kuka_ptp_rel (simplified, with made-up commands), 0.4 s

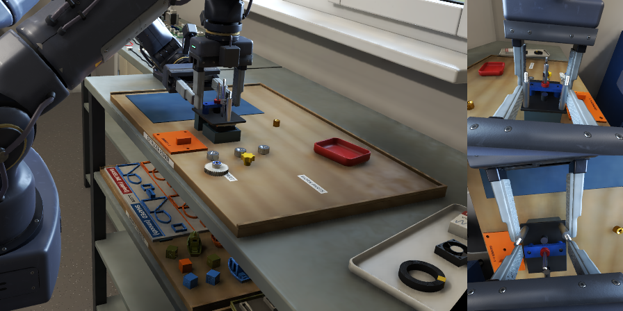R joints -21 59 27 67 -40 76 -36, 510 80 82, 0 0 -100, 100 0 0, 70. L joints 21 51 3 86 56 80 41, 510 116 80, 0 -99 -13, -100 1 0, 65. Torso joints 409. Camera 37 -844 405, 45 80 -39, 88 -46 8

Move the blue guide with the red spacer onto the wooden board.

R: PTP_REL {A1 -0.07, A2 0.13, A3 -0.06, A4 -0.20, A5 0.02, A6 0.16, A7 -0.05}
R: GRIP(29.6)
L: GRIP(55.4)
